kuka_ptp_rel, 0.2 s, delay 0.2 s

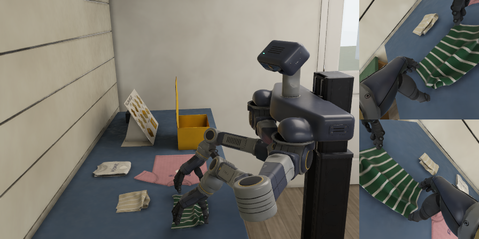R joints -87 78 97 126 -48 -69 -56, 400 -86 40, -2 -1 -100, 98 19 -3, 84, tips 15 -2 125, 20 96 126, 4 97 126, -12 97 122, -28 97 106. L joints 53 89 -105 128 45 -66 75, 400 134 32, -2 1 -100, -98 22 2, 84, tips 15 3 125, 21 -96 125, 4 -96 125, -12 -96 122, -27 -94 107. Torso joints 477. Base. Camera 403 1216 728, 2 -96 -29, -100 -1 -4

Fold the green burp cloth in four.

R: PTP_REL {A1 1.46, A2 -0.77, A3 0.09, A4 -0.88, A5 1.91, A6 -1.01, A7 -2.03}
R: GRIP(59.1)
R: SET_thumb({thumb_x 0.1, thumb_y 0.6, thumb_z 0.1})
R: SET_index({index_x 0.2, index_y -1.1, index_z 0.1})
R: SET_middle({middle_x 0.0, middle_y 0.1, middle_z -0.5})
R: SET_little({little_x -0.3, little_y -1.6, little_z 0.0})
L: PTP_REL {A1 -0.33, A2 -0.10, A3 0.02, A4 -0.97, A5 0.07, A6 1.37, A7 -1.45}
L: GRIP(58.0)
L: SET_thumb({thumb_x 0.1, thumb_y -2.2, thumb_z 0.1})
L: SET_index({index_x 0.0, index_y 1.9, index_z 0.0})
L: SET_middle({middle_x 0.0, middle_y 2.1, middle_z 0.0})
L: SET_ring({ring_x 0.0, ring_y 1.6, ring_z 0.0})
L: SET_little({little_x -0.2, little_y 1.1, little_z -0.1})
